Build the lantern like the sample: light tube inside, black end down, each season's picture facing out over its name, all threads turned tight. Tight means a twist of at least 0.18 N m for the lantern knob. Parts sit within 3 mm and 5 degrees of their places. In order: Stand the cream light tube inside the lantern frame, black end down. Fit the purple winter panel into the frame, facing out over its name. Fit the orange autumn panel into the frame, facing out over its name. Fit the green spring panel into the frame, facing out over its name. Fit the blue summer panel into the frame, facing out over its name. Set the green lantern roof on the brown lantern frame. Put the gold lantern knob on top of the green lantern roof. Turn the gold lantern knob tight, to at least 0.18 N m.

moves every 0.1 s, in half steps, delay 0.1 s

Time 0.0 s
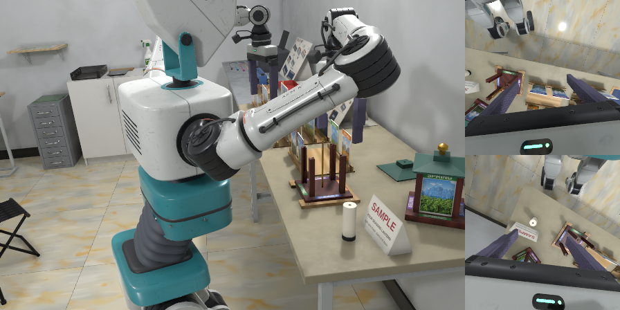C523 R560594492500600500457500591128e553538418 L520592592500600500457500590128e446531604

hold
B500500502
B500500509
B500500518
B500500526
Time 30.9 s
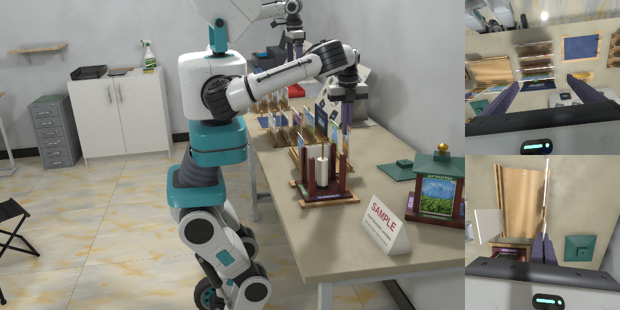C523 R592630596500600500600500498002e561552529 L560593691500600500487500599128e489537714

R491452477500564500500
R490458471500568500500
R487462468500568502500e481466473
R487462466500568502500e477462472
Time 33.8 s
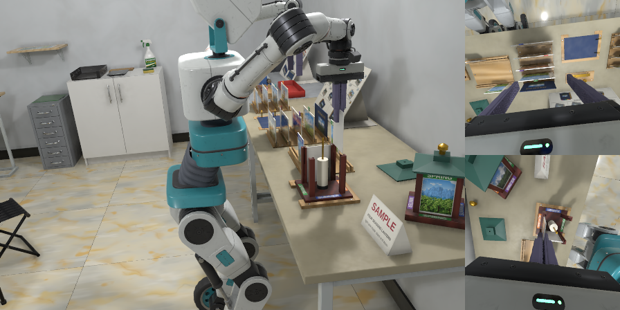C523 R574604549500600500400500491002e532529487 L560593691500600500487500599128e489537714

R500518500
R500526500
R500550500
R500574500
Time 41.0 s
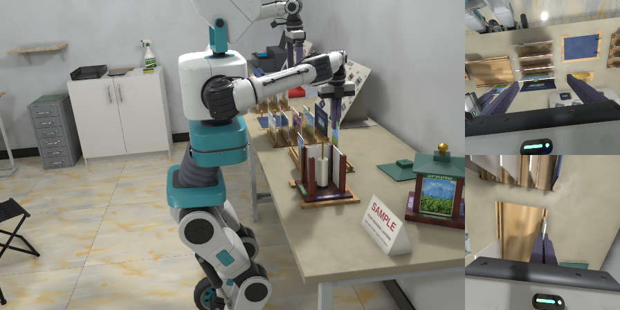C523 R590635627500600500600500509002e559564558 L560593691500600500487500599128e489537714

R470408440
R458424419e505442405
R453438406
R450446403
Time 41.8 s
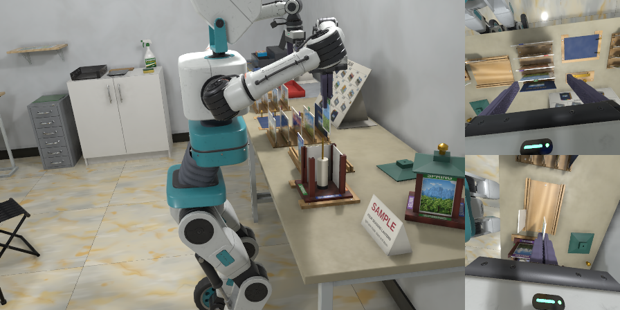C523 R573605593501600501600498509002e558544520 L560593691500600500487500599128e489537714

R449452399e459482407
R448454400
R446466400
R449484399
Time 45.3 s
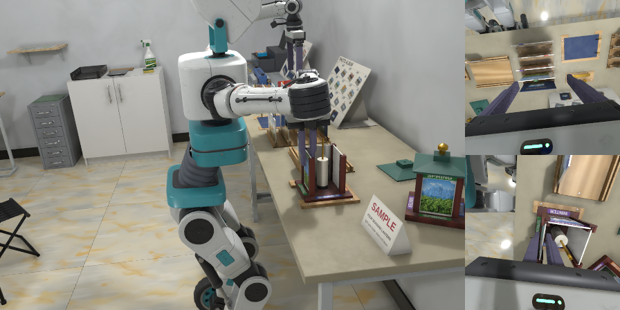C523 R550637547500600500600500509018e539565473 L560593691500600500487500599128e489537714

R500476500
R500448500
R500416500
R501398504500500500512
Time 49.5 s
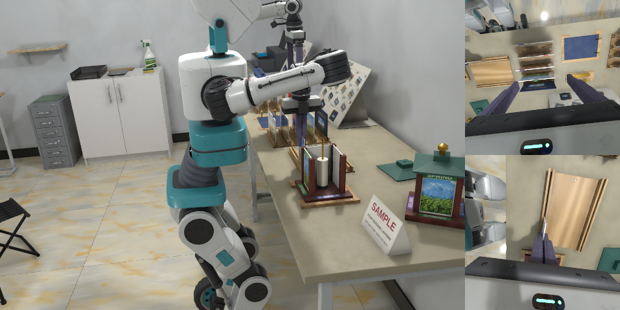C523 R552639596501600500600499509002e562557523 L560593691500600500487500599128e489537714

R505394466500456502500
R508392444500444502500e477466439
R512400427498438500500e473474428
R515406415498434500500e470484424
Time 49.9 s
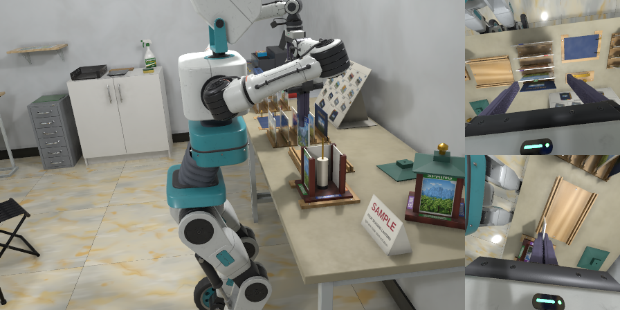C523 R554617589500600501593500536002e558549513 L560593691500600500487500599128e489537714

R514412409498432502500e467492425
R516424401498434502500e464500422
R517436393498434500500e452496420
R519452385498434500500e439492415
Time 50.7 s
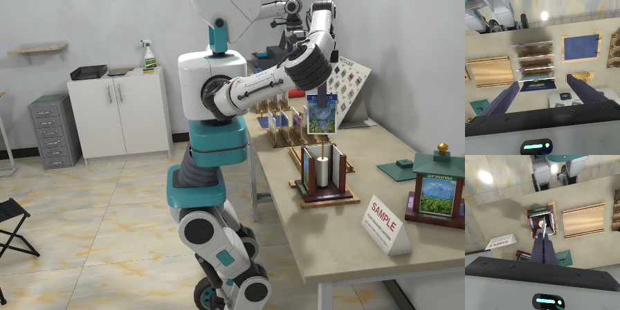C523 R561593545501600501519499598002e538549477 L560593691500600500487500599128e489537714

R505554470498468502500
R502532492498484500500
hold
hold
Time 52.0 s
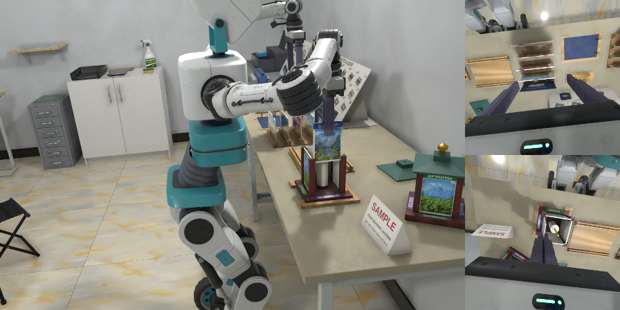C523 R563611536500600500491500600002e533560469 L560593691500600500487500599128e489537714

R500584500e497522495
R500580500
R500572500
R498552500
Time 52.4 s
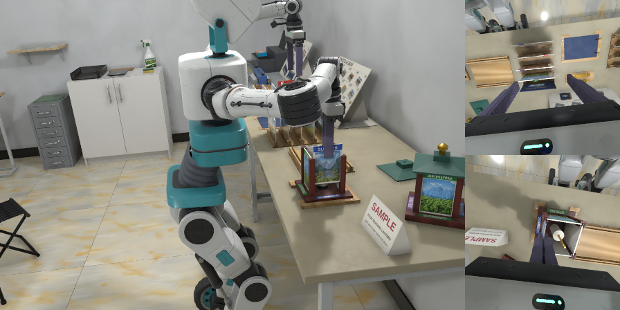C523 R563630536500600500491500600002e532566467 L560593691500600500487500599128e489537714

R500528500
R500510500
R500502500
hold
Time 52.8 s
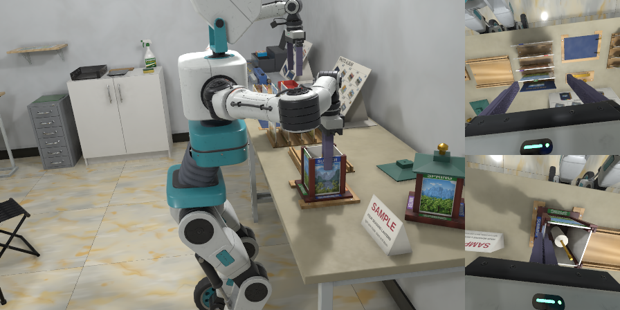C523 R563637536500600500491500600002e532569467 L560593691500600500487500599128e489537714

hold
R500502500500500500516
hold
hold
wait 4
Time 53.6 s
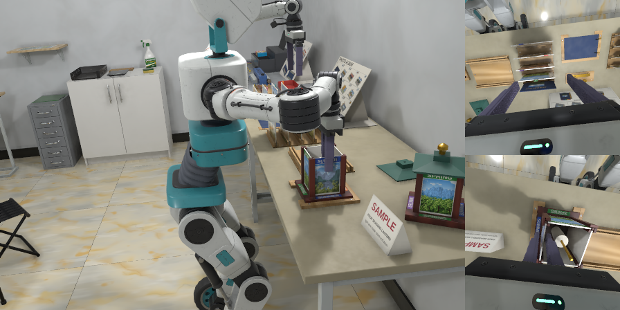C523 R563637536500600500491500600018e532569467 L560593691500600500487500599128e489537714

hold
R500472500
R500444500500504500500
R500422500500524498500
R502408500501546496540
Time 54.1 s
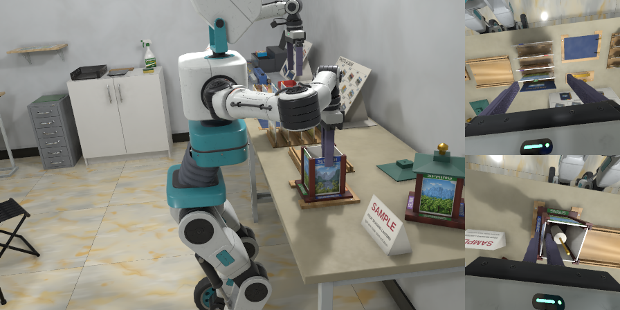C523 R563631536500600501492500600018e532567467 L560593691500600500487500599128e489537714

R505408503501562496540e500458508
R513420507503570497540
R538456521503572497540
R564494535505572495525
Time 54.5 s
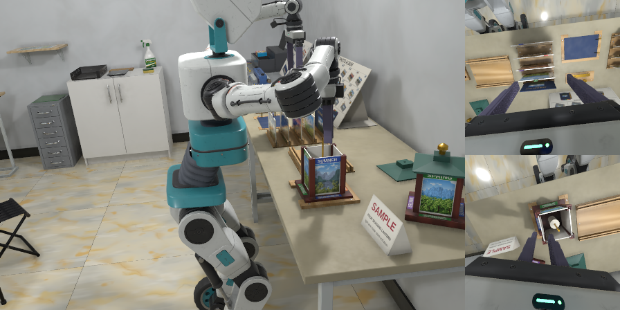C523 R564612537504600501535497594041e532560468 L560593691500600500487500599128e489537714

R577520542505572495500
R579530542507572495500
R579536542508572493500e540496542
R577538542508572493500e538496543
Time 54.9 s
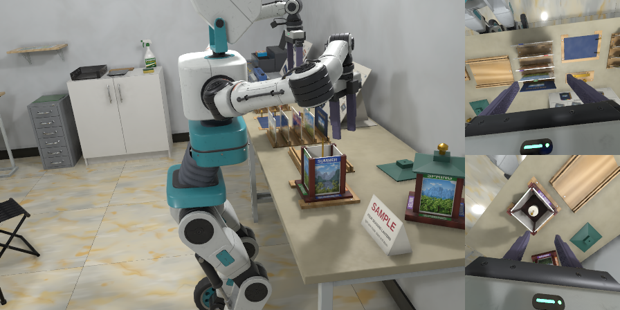C523 R579614545508600502579493562066e541558477 L560593691500600500487500599128e489537714

R577536542510572494500e537500545
R577538542510572492500
R577538542512570492500
R577540542511570494500
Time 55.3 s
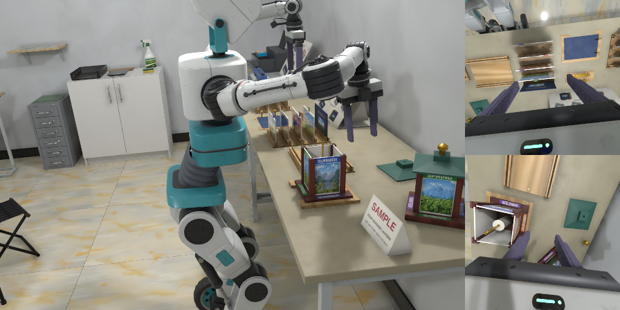C523 R596622554512599502599488511066e550557488 L560592691500600500487500599128e489537714

R577540542513572495500
R577540542514572493500
R577540540514570493500
R575542539516570493500
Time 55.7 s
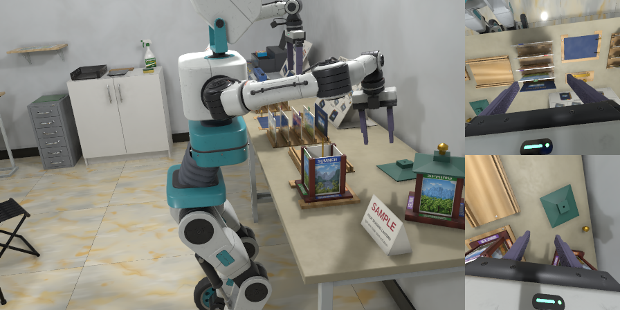C523 R612630564517599503589486457066e558561500 L560593691500600500487500599128e489537714

R575544539516570493500
R573548539515570495500
R568552536517570496500
R561554530518566494500
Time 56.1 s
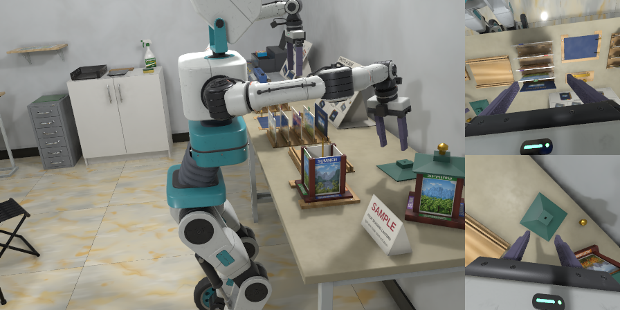C523 R628639572521598504554492416066e563567515 L560592691500600500487500599128e489537714

R543548520513548495500
R523540509507526495500
R510524502503510497500
hold
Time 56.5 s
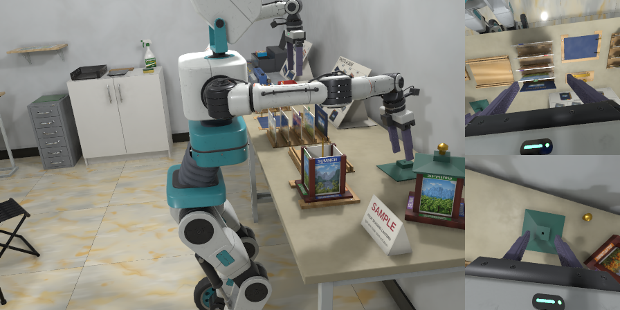C523 R637649577525597505520500402066e565574524 L560593691500600500487500599128e489537714

hold
hold
R504514499
R508526500
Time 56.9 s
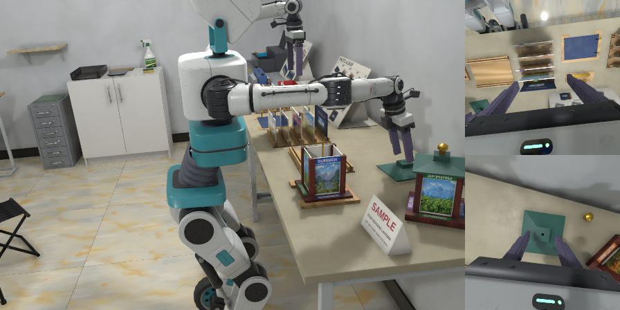C523 R638650577526597505519500402066e565575524 L560593691500600500487500599128e489537714

R508532502
R508528502
R504518501
hold
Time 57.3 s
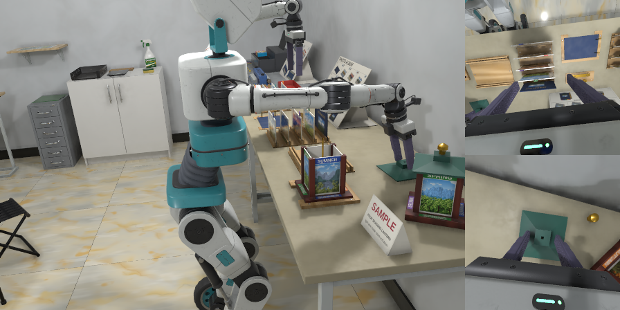C523 R639657577525597505519500402066e565579527 L560593691500600500487500599128e489537714

hold
R500500500500500500460
R502500500500500500460
R500500500500500500460
hold
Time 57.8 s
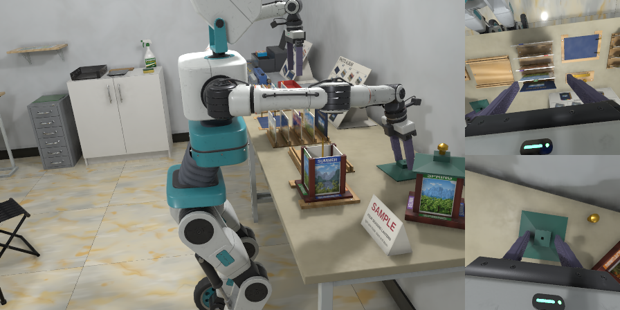C523 R640657577525597505519500402066e565579527 L560593691500600500487500599128e489537714

R500500500500500500460
R500500500500500500460
R500500500500500500490
R500500500500500500490
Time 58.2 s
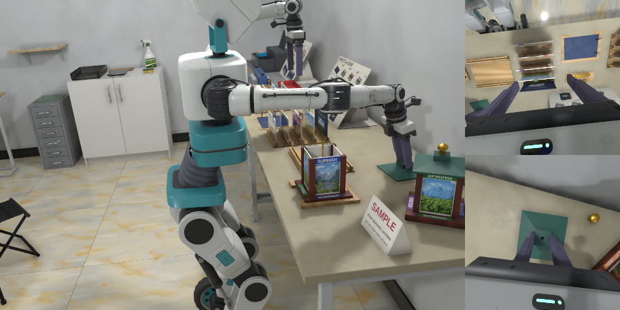C523 R640657577525597505519500402039e565579527 L560593691500600500487500599128e489537714

R500500500500500500490
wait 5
R500474500
R497444497
R477414491500502500500e496444464
R452402483500504500500e489432440
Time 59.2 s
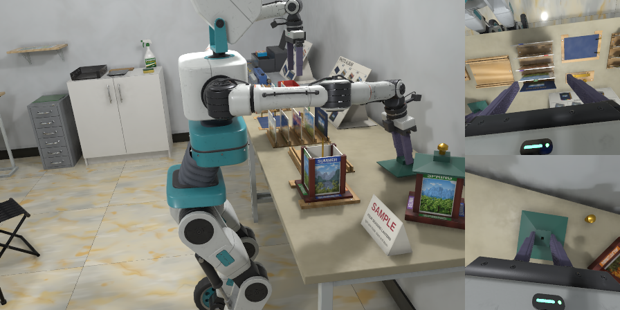C523 R639651577526597505519500402039e565576526 L560593691500600500487500599128e489537714

R430402474e481432426
R415414467500504502500
R405426465
R400434463499504504500
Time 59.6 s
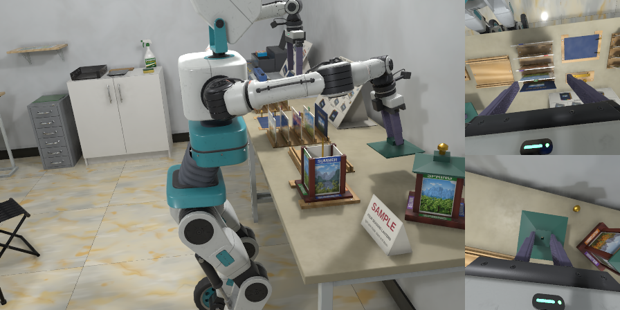C523 R626631572527596504517500401039e561562510 L560593691500600500487500599128e490537714

R396438463499504504500
R394440462500504502500
R396440461500504502500
R396440461499504504500e451470442
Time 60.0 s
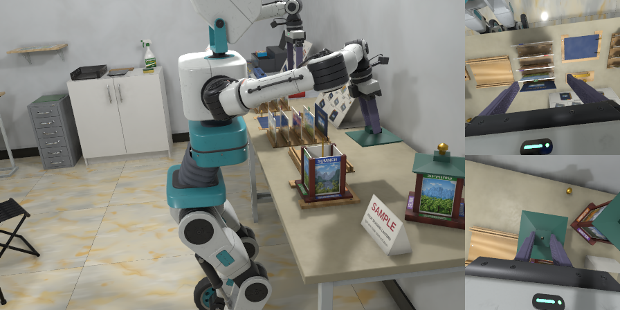C523 R603617564527596504514500401039e552554494 L560593691500600500487500599128e490537714

R392446462499504504500e450472448
R388456461500504502500e448482448
R386470458500504502500e448494448
R390486459e449500452
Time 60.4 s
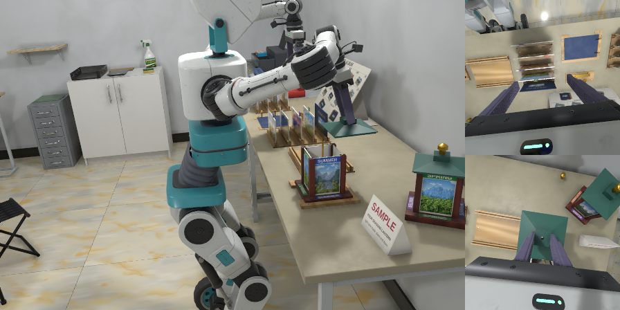C523 R580605555527596503511500401039e541549481 L560593691500600500487500599128e490537714

R419508470499502504500
R452524483
R481520494500502502500
hold
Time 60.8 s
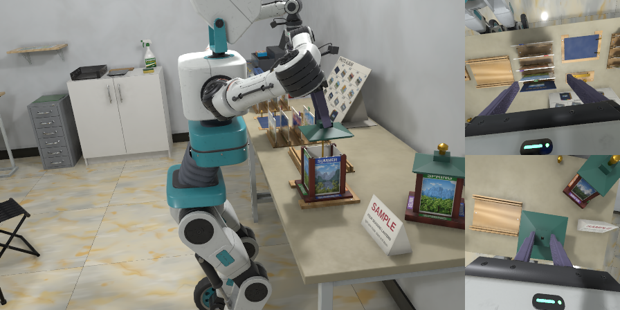C523 R563606548526596503510500400039e533550473 L560592691500600500487500599128e489537714

hold
hold
R500506500
R502512500
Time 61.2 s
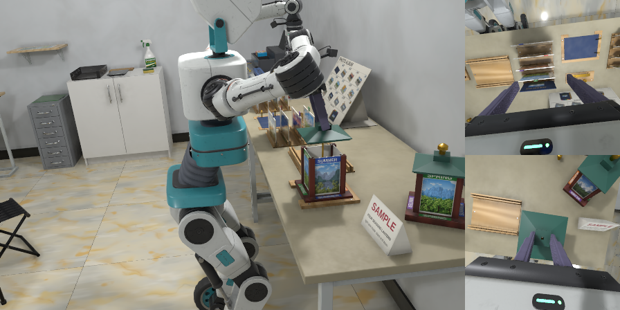C523 R562607548526596502509500400039e533550473 L560593691500600500487500599128e489537714

R502518500
R500520500
R500520500
R500522500
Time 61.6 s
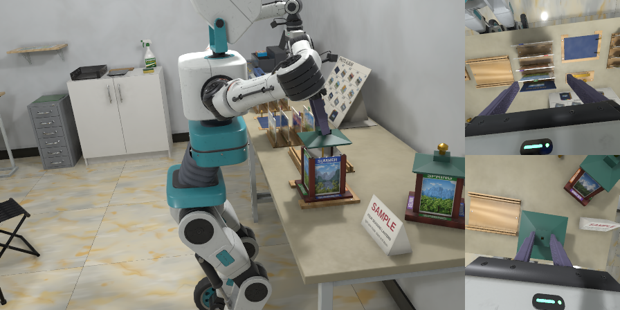C523 R562611548526597502509500400039e534552472 L560593691500600500487500599128e489537714

R500532500
R500542500
R500536500
R500522500502500502500
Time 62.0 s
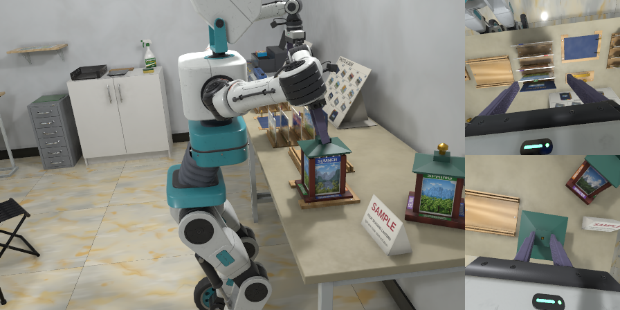C523 R562619548526596502509500400039e535555472 L560593691500600500487500599128e489537714

hold
R500502500500500500500
hold
hold
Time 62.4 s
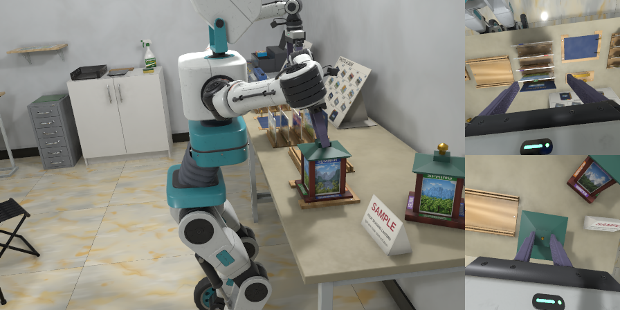C523 R562621548526597503509501400039e535556472 L560593691500600500487500599128e489537714

R500500500500500500517
hold
hold
hold
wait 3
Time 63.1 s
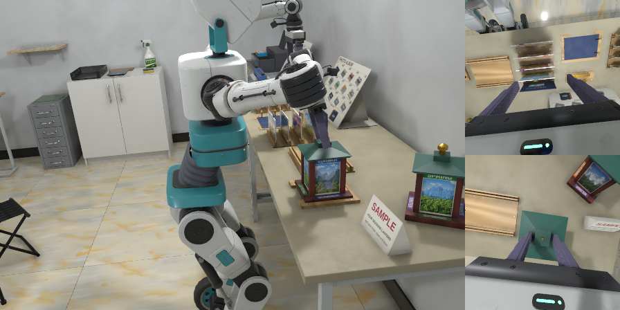C523 R562621548526597503509501400056e535556472 L560593691500600500487500599128e489537714

hold
R500478500
R506458499500502498490
R543462501497508493500e507476514
R582482500494514489500e523480528
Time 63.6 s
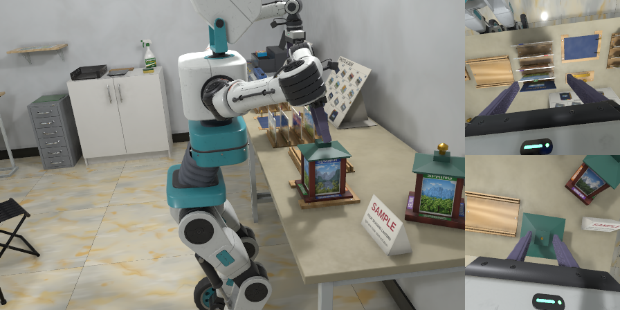C523 R564615548527596503508500400056e534555472 L560592691500600500487500599128e489537714

R604506503495516487500e534494532
R612526502497514485500e536506533
R615536501497514485500
R615538501497514485500
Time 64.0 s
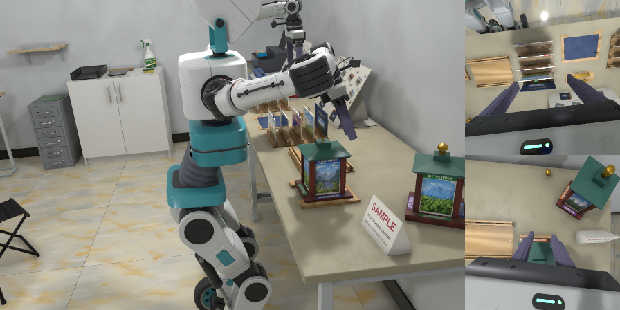C523 R587618549535593496496497400046e541553478 L560592691500600500487500599128e489537714

R614538503497512485500
R614536503498512483500
R614536503498514483500e537518545
R614536503498514483500e536518549
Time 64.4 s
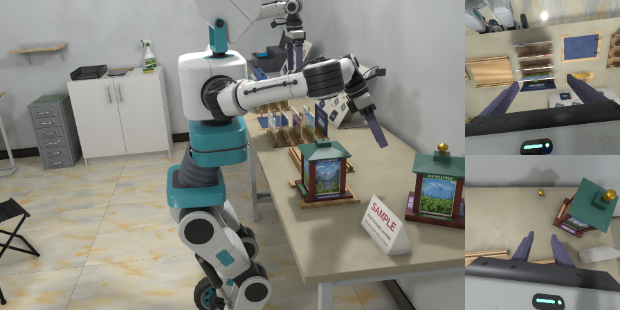C523 R612626549544589489486495401046e550557487 L560593691500600500487500599128e489537714

R612538502500512484500e534522551
R612542502500512484500
R608548501500512484500
R602558502500512482500
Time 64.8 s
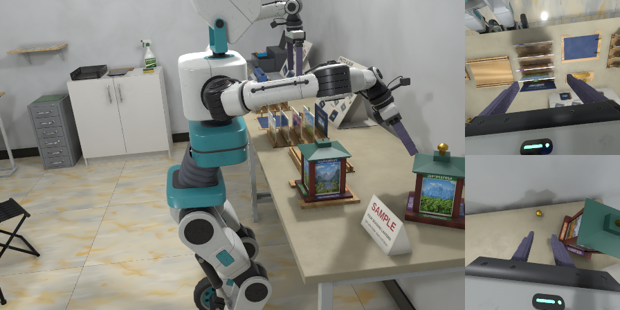C523 R636634550551584483475496403046e557562499 L560593691500600500487500599128e489537714

R594568500500512482500
R584572498500510484500
R561558495499506487500
R534536493500502492500
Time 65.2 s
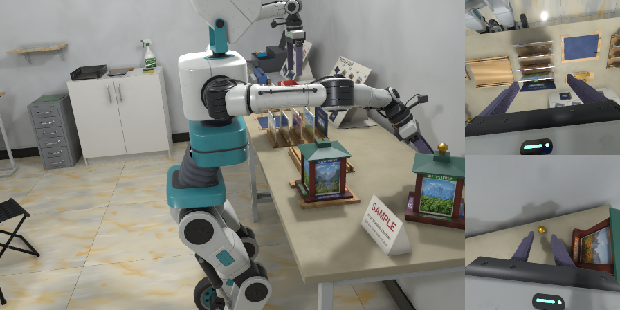C523 R655648550558578478466499406046e563573513 L560593691500600500487500599128e489537714

R515516495
hold
hold
R500502500
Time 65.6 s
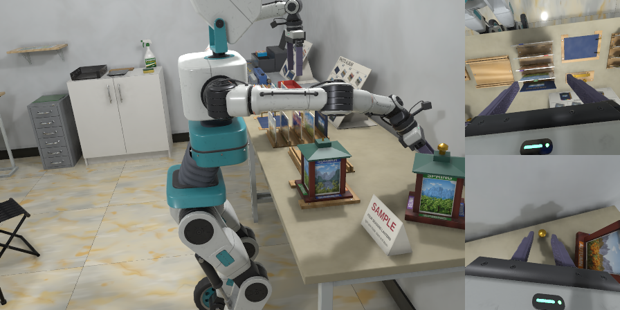C523 R659651549560577478466500406046e564577516 L560593691500600500487500599128e489537714

hold
R506508499
R513518495
R523530491
R529536488
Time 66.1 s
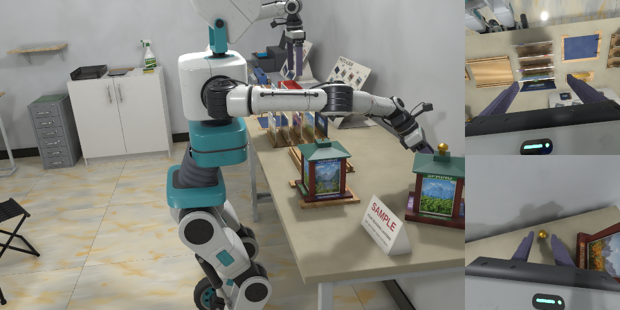C523 R660653548560577478466500406046e564579517 L560593691500600500487500599128e489537714

R526532492
R518522494
R509510498
hold
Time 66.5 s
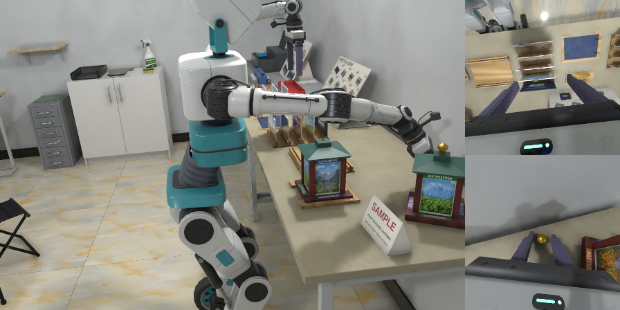C523 R665660546560577478466500406046e564585523 L560593691500600500487500599128e489537714

hold
R498500498500500500460
R500500498500500500460
R500500500500500500460
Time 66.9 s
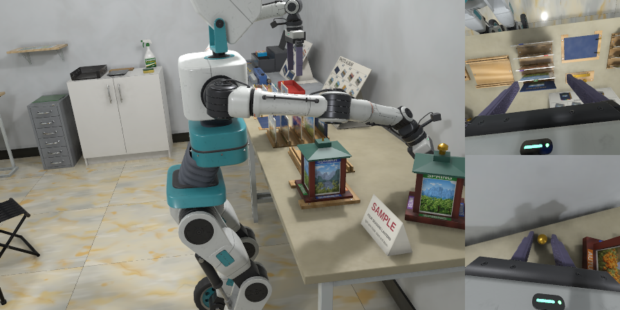C523 R666660546560577478466500406046e564585523 L560593691500600500487500599128e489537714

R500500502500500500460
hold
hold
hold
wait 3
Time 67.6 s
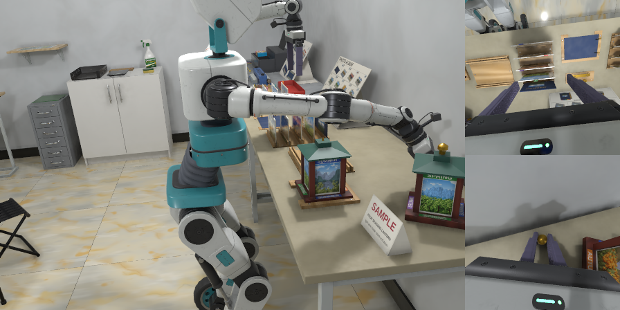C523 R666660546560577478466500406024e564585523 L560593691500600500487500599128e489537714

R495478503500498500500
R488452508500496500500
R470422516500488500500e496438446
R450406524500478500500e487426428
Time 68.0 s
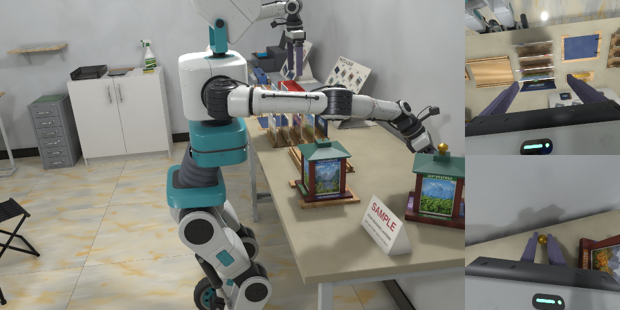C523 R664653548561577480469500405024e564582520 L560593691500600500487500599128e490537714

R435404527500462500500e472428406
R427414525500448502500
R424430520502438502500
R424442518502432502500
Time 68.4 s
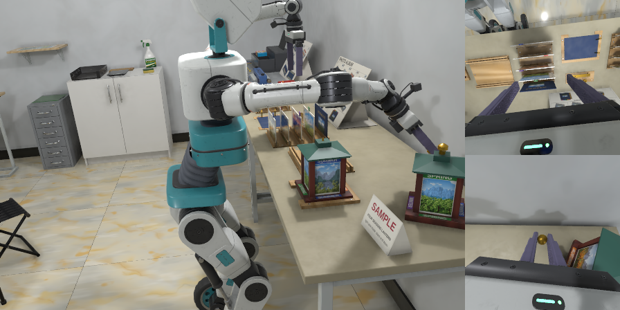C523 R649634553565576500500499400024e559567501 L560593691500600500487500599128e490537714

R422448518500430502500
R420450517500430502500
R421450515502428500500
R417454512502428500500
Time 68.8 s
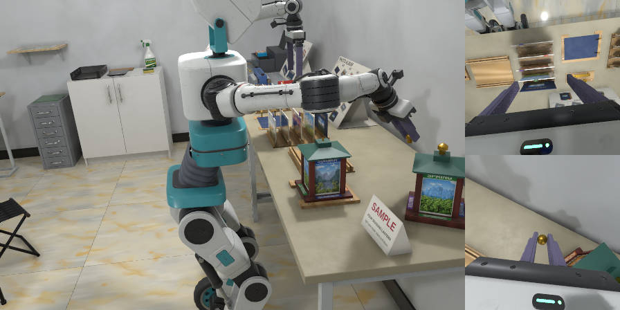C523 R632623556556577531550499413024e546564481 L560593691500600500487500599128e489537714

R414458510500430500500
R410464507500430500500
R407470502502428502500e471508475
R404474497502428502500
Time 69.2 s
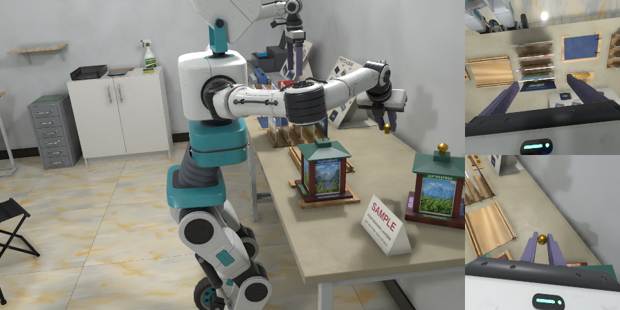C523 R612614557533577555587499450024e536566470 L560593691500600500487500599128e489537714

R401478494500428500500
R400482490500428500500
R400484488502428502500
R401484486502430502500
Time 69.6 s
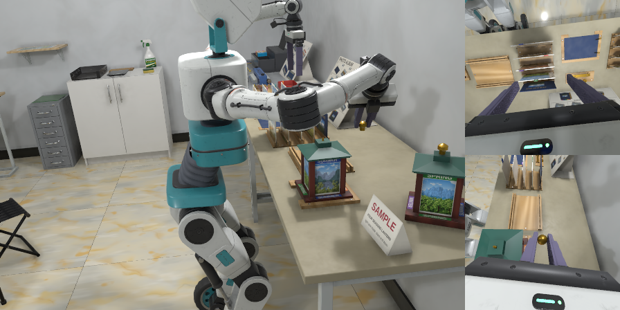C523 R591610555500577564600499501024e532568467 L560593691500600500487500599128e489537714

R399484484500430502500
R400486482500428500500e514490511
R407494484500428500500
R421504485500432502500
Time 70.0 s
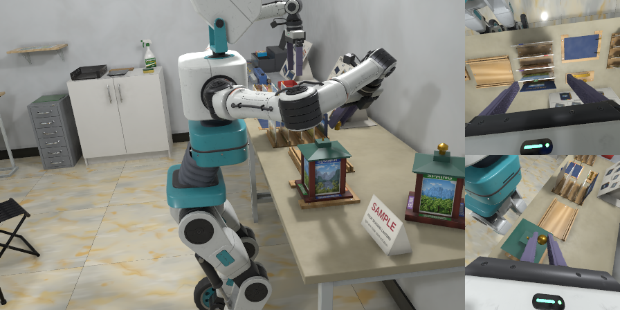C523 R569607552468577555586499551024e533568467 L560593691500600500487500599128e489537714

R450516487500448502500
R477522493500468502500
R492516498500486502500
R498506500500496500500
